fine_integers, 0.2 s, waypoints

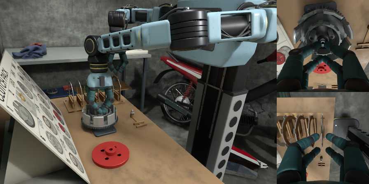R 333 -253 147, 0 0 -100, -100 0 0, 12, tips 19 -14 131, 19 14 131, -19 14 131, -19 -14 131. L 486 -35 70, 2 15 -99, -99 12 -1, 4, tips 19 10 131, 19 -10 131, -19 -5 130, -19 5 130. Base. Camera 689 562 391, -47 -80 -37, -87 49 6
33314,-25325,14725,-22211,22196,48,1225,1857,-1428,13125,1857,1417,13125,-1857,1400,13104,-1857,-1370,13126,48590,-3542,7047,-20065,22566,1469,417,1867,989,13110,1857,-1048,13109,-1857,-461,12999,-1857,497,13003,0,0,0

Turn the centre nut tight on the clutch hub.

33393,-25340,14548,-22180,22144,235,1268,1857,-1448,13132,1857,1448,13148,-1857,1448,13148,-1857,-1354,13146,48601,-3507,6387,-19759,22832,1597,0,1874,-1556,11579,1857,2511,10659,-1857,2682,10623,-1857,-2678,10626,26,-49,2
